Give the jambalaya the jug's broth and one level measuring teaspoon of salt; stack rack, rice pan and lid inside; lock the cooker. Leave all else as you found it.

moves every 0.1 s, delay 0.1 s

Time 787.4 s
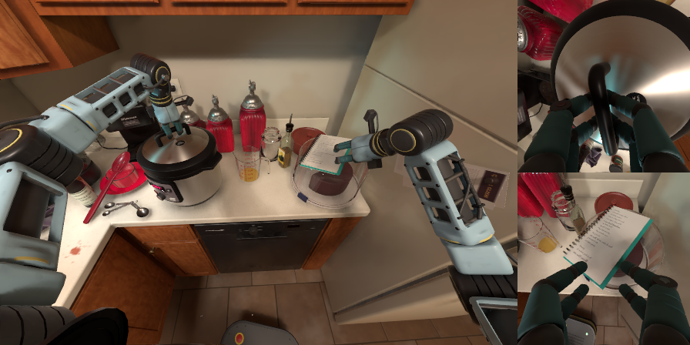C546 R568587353494576564600500509043t519470631i519530631m481530631r481470631e601591263 L424588386485596522552526419000t518503630i519493630m481497629r481507630e407549302 E510545

L503497496500516500500i500534476
L503497496500513501500
L503497496500509501500
L503497496500507501500
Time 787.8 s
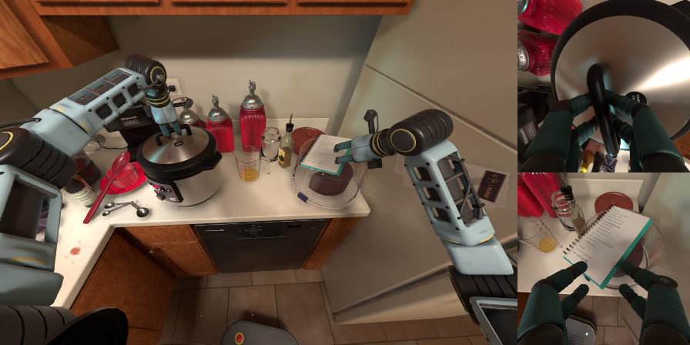C546 R568587353494576564600500509043t519470631i519530631m481530631r481470631e601591263 L424588386490596524536526410000t518502629i519493630m481498629r481507630e405549301 E510545

L503497496500506500500
L503497496500506500500
L503497496500506500500r500466476
L503497496500506501500
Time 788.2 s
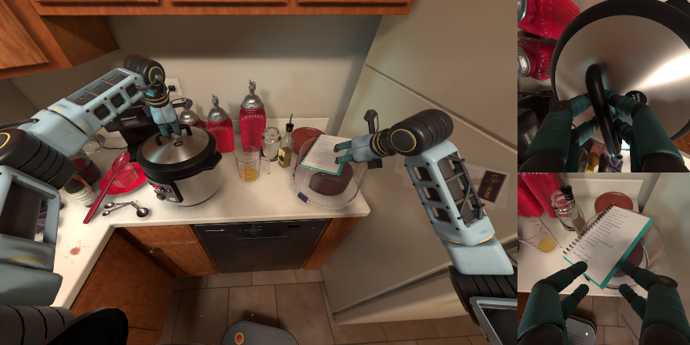C546 R568587353494576564600500509043t519470631i519530631m481530631r481470631e601591263 L424588386491596525532526409000t518502629i519492630m481498629r481508630e404549300 E510545

L503497496500506501500i500535475
L504497496500507501500
L504497496500507501500
L504497496500507501500
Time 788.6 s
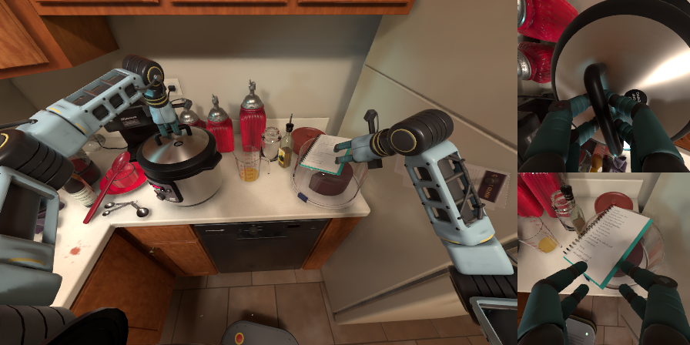C546 R568587353494576564600500509043t519470631i519530631m481530631r481470631e601591263 L424588386492596526528527408000t518501629i519491630m481499628r481509631e404549300 E510545

L504497495499507501500
L504497495499507501500t500482488r500464475
L504497495500507501500m500525481
L504497495500507501500m500523482r500463474
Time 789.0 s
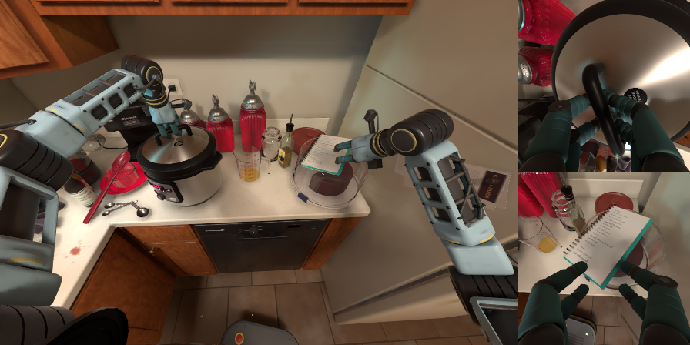C546 R569587353494576564600500509043t519470631i519530631m481530631r481470631e601591263 L424588386494596525523526406000t518501629i519491630m481503626r481511632e403549299 E510545

L505497495500507501500m500522483r500462473
L505497495500507501500
L505497495500507501500
L502495496500499500500
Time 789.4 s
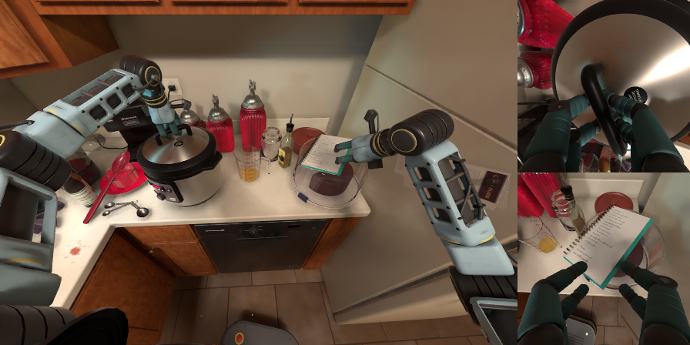C546 R569587353494576564600500509043t519470631i519530631m481530631r481470631e602591262 L424588386495596526520527406000t518500629i519490631m481503626r481511632e403550299 E510545

hold
hold
hold
hold
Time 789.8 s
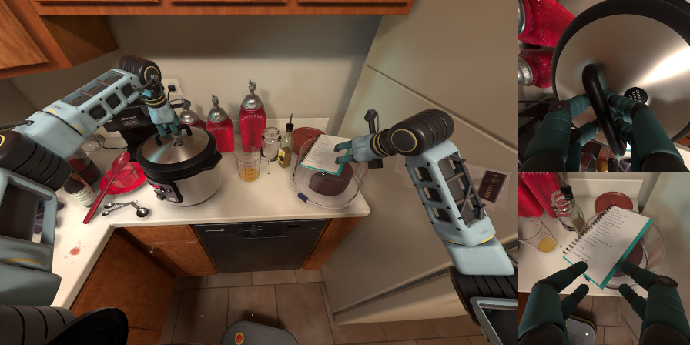C546 R569587353494576564600500509043t519470631i519530631m481530631r481470631e601591263 L423588386495596526523527406000t518500629i519491630m481503626r481511632e403550299 E510545

L501496496500500500500i500536476
hold
hold
hold
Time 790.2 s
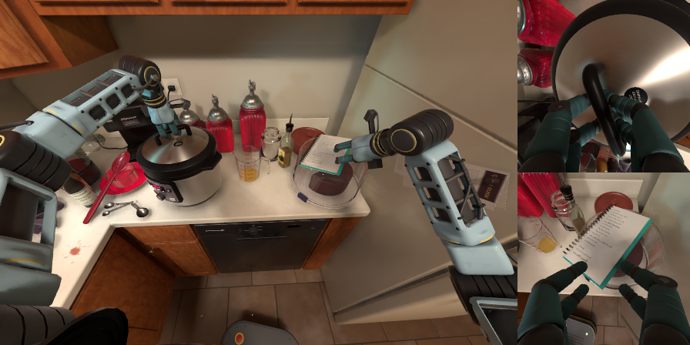C546 R568587353494576564600500509043t519470631i519530631m481530631r481470631e601591263 L423588386495596526524527407000t518501629i519491630m481503626r481511632e403550299 E510545

L502498497500500501500t500489493i500523488m500514491r500474486
L503498497500499501500t500498499i500504499m500502499r500495499
L503498497500495501500t500502500i500497500m500498500r500502500
L502498497500490501500t500504500i500495500m500495500r500505500
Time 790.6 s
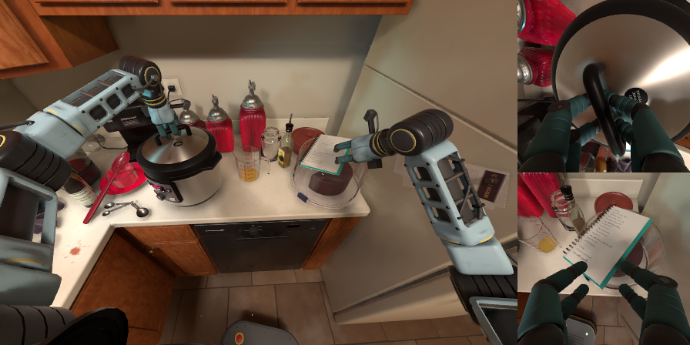C546 R568587353494576564600500509043t519470631i519530631m481530631r481470631e601591263 L423588386494596526526527407000t518502629i519490631m481503626r481512633e403550300 E510545

L502498498500486501500t500510500i500492500m500490501r500508499
L502499498500485501500t500523502i500478500m500474504r500517499
L501499499500488500500t500525502i500478500m500464503r500519499
L500500499500491500500t500521501i500485500m500473503r500514499
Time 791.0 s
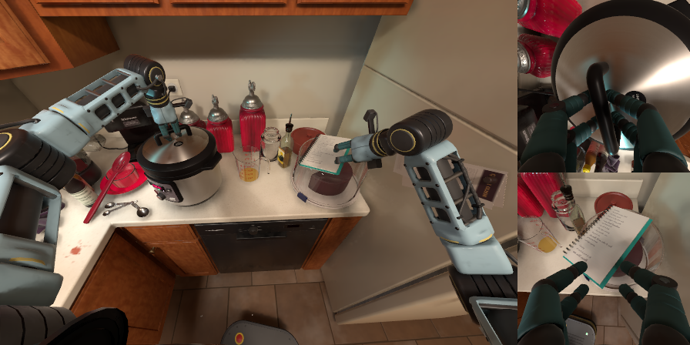C546 R568587353494576564600500509043t519470631i519530631m481530631r481470631e600591264 L423588387489596525540527412024t518517631i519477631m481488629r481523632e404549302 E510545

Lm500485502r500507499
Li500499500m500496501r500504499
Lr500504500
Lr500504500
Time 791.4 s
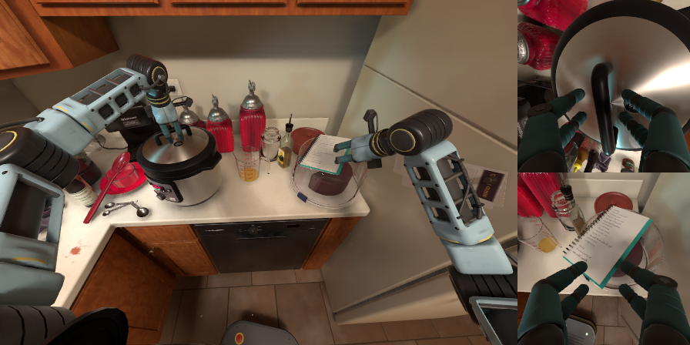C546 R568587353494576564600500509043t519470631i519530631m481530631r481470631e600591264 L423588387488596524545527415048t518532631i519467631m481467631r481531631e405549302 E510545

Lt501502500r500504500
hold
Lr500504500
Lt500502501
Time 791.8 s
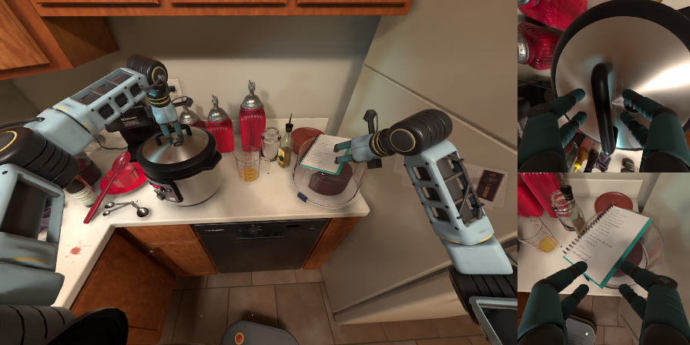C546 R568587353494576564600500509043t519470631i519530631m481530631r481470631e600591264 L423588387488596524545527415049t519532631i519467631m481467631r481533631e405549302 E510545

hold
Lr500503501
hold
L500500498
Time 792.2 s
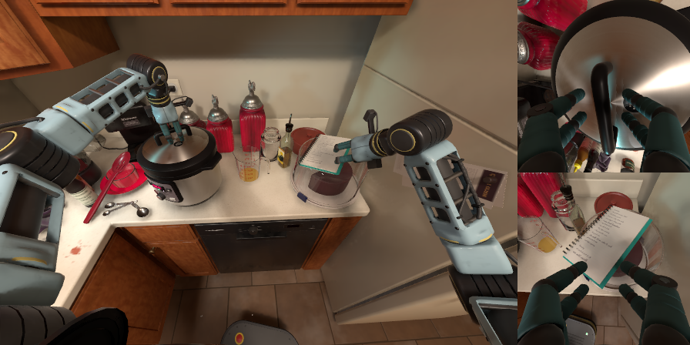C546 R568587353494576564600500509043t519470631i519530631m481530631r481470631e600591264 L423587387488596524545527415049t519532631i519467631m481467631r481534631e405549302 E510545

Lt500502500
L500499499t500502500
L500492499r500501501
L500482498
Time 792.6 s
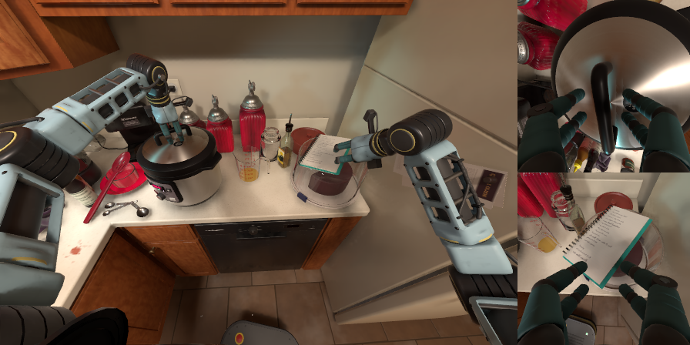C546 R568587353494576564600500509043t519470631i519530631m481530631r481470631e600591264 L423587387488596524545526415051t519534631i519467631m481467631r481534631e405549302 E510545

L501464496t500499500r500499500
L504450491500501498500r500498499
L509450475499503494500
L515460459499505489500
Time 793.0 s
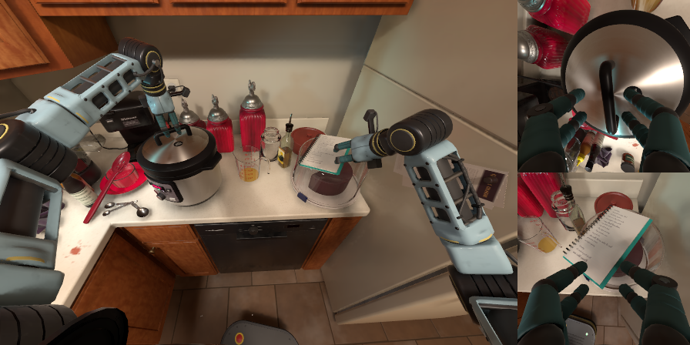C546 R568587353494576564600500509043t519470631i519530631m481530631r481470631e600591264 L424575385490597524544526414050t519534631i519467631m481467631r481534631e406544301 E510545

L518476445498506485500
L520488439497507483500
L521497436496507482500
L522501436495507482500
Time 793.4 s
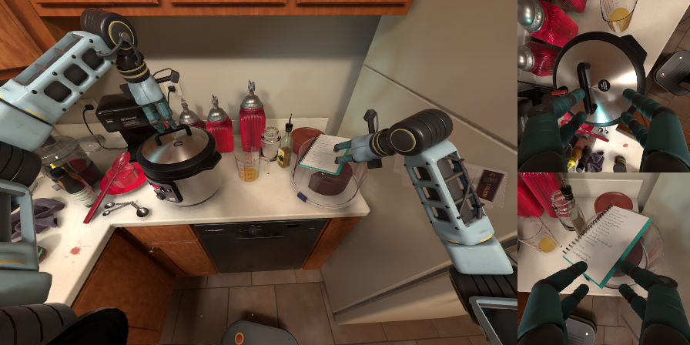C546 R568587353494576564600500509043t519470631i519530631m481530631r481470631e600591264 L431567367508597523541518411050t519533631i519467631m481467631r481533631e393546291 E510545

L522503438494506482500
L521503442494506483500
L517502453495505486500
L512502466496503490500
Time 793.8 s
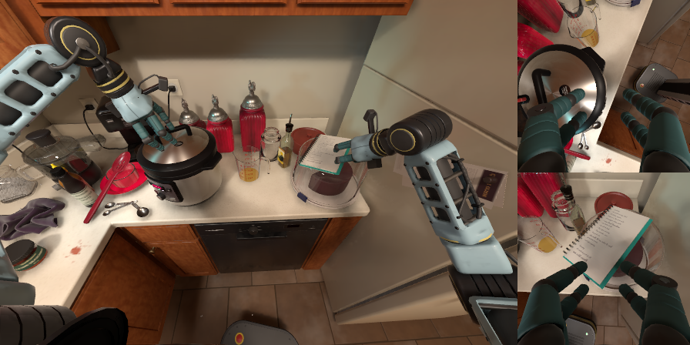C546 R568587353494576564600500509043t519470631i519530631m481530631r481470631e600591264 L438567346528594517537506407050t519533631i519467631m481467631r481533631e383550279 E510545

L507501481
L504501492498501497500
L502500497
hold
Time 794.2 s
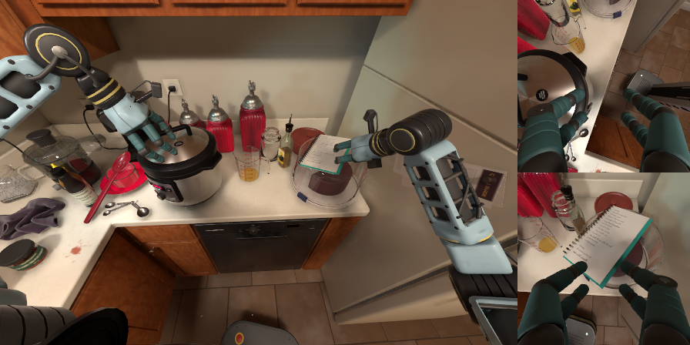C546 R568587354494576564600500509043t519470631i519530631m481530631r481470631e600591264 L441568340535593514536501407050t519533631i519467631m481467631r481533631e382551277 E510545

hold
hold
hold
L500500499
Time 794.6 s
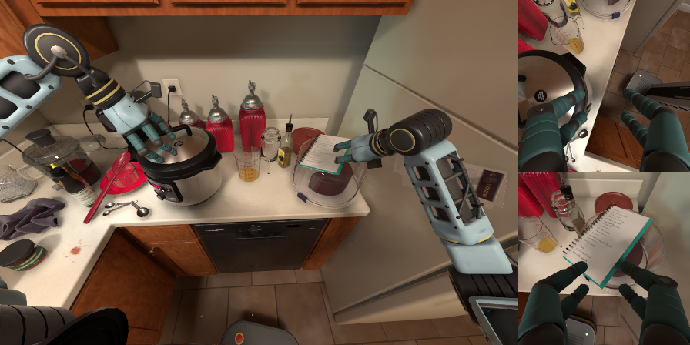C546 R568587353494576564600500509043t519470631i519530631m481530631r481470631e600591264 L441568340535593514535500406050t519533631i519467631m481467631r481533631e381551276 E510545

L500500501
hold
hold
hold
